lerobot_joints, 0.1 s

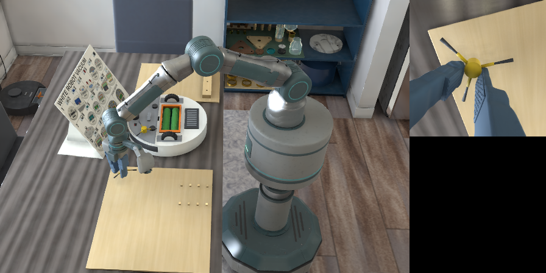R joints -23 57 71 1 54 -37, 642 268 812, -1 1 -100, -86 51 2, 20. Torso joints 129. Base. Camera 338 1475 2103, 0 -74 -67, -100 -2 2
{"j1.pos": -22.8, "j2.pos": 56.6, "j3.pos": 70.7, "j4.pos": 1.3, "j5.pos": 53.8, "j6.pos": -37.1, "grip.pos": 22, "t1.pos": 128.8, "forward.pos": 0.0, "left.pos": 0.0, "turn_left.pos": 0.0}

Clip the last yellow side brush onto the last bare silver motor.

{"j1.pos": -22.1, "j2.pos": 53.1, "j3.pos": 71.5, "j4.pos": 1.2, "j5.pos": 56.5, "j6.pos": -34.9, "grip.pos": 0, "t1.pos": 128.8, "forward.pos": 0.0, "left.pos": 0.0, "turn_left.pos": 0.0}
